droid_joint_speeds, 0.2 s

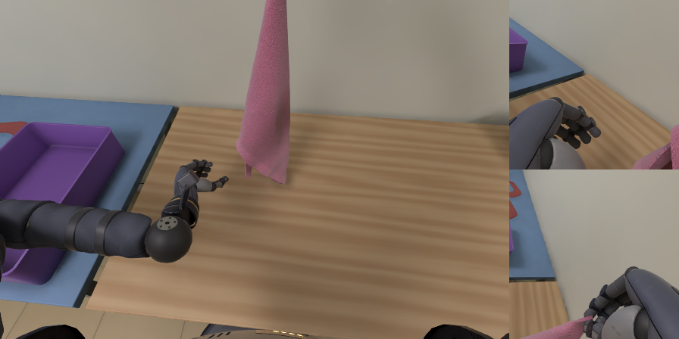R joints 107 26 -54 88 85 -89 24, 530 -38 1353, 15 13 -98, 73 65 20, 0, tips 15 44 123, 19 57 125, 4 49 122, -13 51 122, -28 53 109. L joints 58 46 -98 139 -14 -93 164, 456 98 960, 63 -58 -52, -68 -74 0, 44, tips 15 -17 125, 21 -76 125, 4 -77 125, -13 -77 122, -27 -79 109. Torso joints 707. Base. Head 0 53. Camera 124 0 1410, 61 0 -80, 0 -100 0

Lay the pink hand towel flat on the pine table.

[-0.01, 0.00, 0.00, 0.02, 0.00, 0.00, 0.01, 1.00, 0.000, 0.000, 0.000, 0.000, 0.000, 0.000, 0.000, 0.000, 0.000, 0.000, 0.000, 0.000, 0.000, 0.000, 0.000, -0.41, -0.41, 0.28, -0.25, -0.23, -0.24, -0.18, 0.55, 0.000, 0.000, 0.000, 0.000, 0.000, 0.000, 0.000, -0.004, 0.005, 0.000, 0.000, 0.000, 0.000, 0.000, 0.000, 0.005, 0.000, 0.000, 0.00, 0.00, 0.00]
